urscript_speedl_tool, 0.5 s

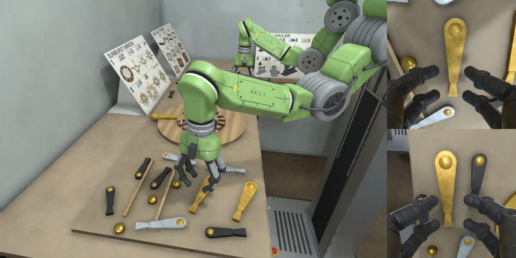R 236 418 1123, 0 100 0, -99 0 11, 32, tips 18 -24 146, 18 24 146, -18 24 146, -18 -24 147. L 16 420 441, 0 100 0, 90 0 -44, 31, tips 18 23 147, 18 -24 146, -18 -23 146, -18 23 146. Base. Camera 1304, 0 52 85, 100 0 0

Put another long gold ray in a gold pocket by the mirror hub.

speedl(in_tool([-0.002, -0.001, 0.000, 0.00, 0.00, 0.00]), a=5) # right
rq_move(191) # right
set_thumb([0.000, 0.000, 0.000]) # right
set_index([0.000, 0.000, 0.000]) # right
set_middle([0.000, 0.000, 0.000]) # right
set_ring([0.000, 0.000, 0.000]) # right
speedl(in_tool([0.003, 0.000, -0.002, 0.01, 0.00, 0.00]), a=5) # left
rq_move(192) # left
set_thumb([0.000, 0.000, 0.000]) # left
set_index([0.000, 0.000, 0.000]) # left
set_middle([0.000, 0.000, 0.000]) # left
set_ring([0.000, 0.000, 0.000]) # left
set_base([-0.003, -0.001, 0.000])
